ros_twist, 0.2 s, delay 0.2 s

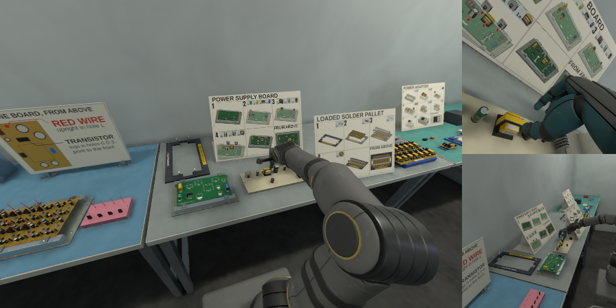R 503 -177 73, 19 -7 -98, 91 -37 20, 14, tips 12 20 105, 12 58 105, 6 36 62. Base. Camera 23 136 528, 78 -21 -59, -26 -97 0

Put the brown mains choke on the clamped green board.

twist: {linear: {x: -0.058, y: -0.143, z: -0.010}, angular: {x: 0.22, y: 0.09, z: -1.25}}
gripper: {position: 0.014}
thumb: {thumb_x: 0.000, thumb_y: 0.000, thumb_z: 0.000}
index: {index_x: 0.000, index_y: 0.000, index_z: 0.000}
middle: {middle_x: 0.000, middle_y: 0.000, middle_z: 0.000}
cmd_vel: {linear: {x: 0.000, y: 0.000}, angular: {z: 0.00}}
